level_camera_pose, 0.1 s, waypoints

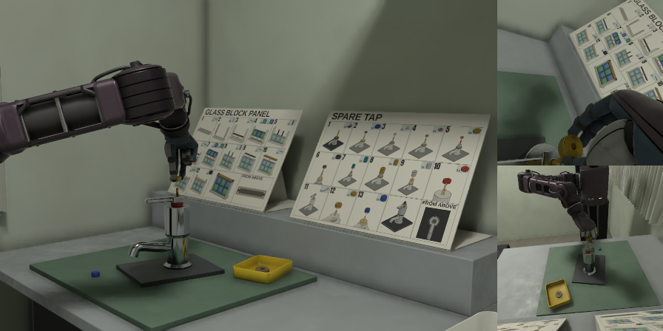R -161 171 1287, 0 100 1, 15 -1 99, 18, tips 13 24 104, 21 55 105, 5 54 105, -8 35 48, -18 35 43. Camera 1202, 0 11 99, 100 -1 0
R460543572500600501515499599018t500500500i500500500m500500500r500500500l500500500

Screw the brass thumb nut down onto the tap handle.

R460545570500600500515500599004t501512497i498493498m500495498r500501499l501499500
